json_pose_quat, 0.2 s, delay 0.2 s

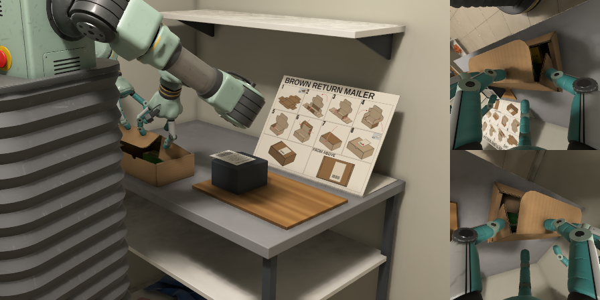R 459 -20 143, 21 42 -89, 36 81 46, 72, tips 0 -46 146, 38 22 147, -37 21 146. L 496 111 144, -3 -46 -88, 11 88 -47, 73, tips 0 47 146, 37 -23 146, -37 -22 146. Base. Camera -742 -944 592, 82 48 -31, 51 -86 1
{"right": {"position": [0.459, -0.020, 0.143], "rotation": [0.060, 0.204, 0.949, 0.232], "gripper": 0.072, "thumb": [0.000, -0.046, 0.146], "index": [0.038, 0.022, 0.147], "middle": [-0.037, 0.021, 0.146]}, "left": {"position": [0.496, 0.111, 0.144], "rotation": [0.003, -0.055, -0.969, 0.240], "gripper": 0.073, "thumb": [0.000, 0.047, 0.146], "index": [0.037, -0.023, 0.146], "middle": [-0.037, -0.022, 0.146]}, "base": [0.000, 0.000, 0.000]}

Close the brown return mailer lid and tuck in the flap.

{"right": {"position": [0.454, -0.022, 0.144], "rotation": [0.067, 0.179, 0.947, 0.257], "gripper": 0.056, "thumb": [0.000, -0.039, 0.145], "index": [0.030, 0.017, 0.146], "middle": [-0.029, 0.017, 0.145]}, "left": {"position": [0.496, 0.111, 0.143], "gripper": 0.051, "thumb": [0.000, 0.041, 0.146], "index": [0.028, -0.018, 0.144], "middle": [-0.030, -0.017, 0.145]}}
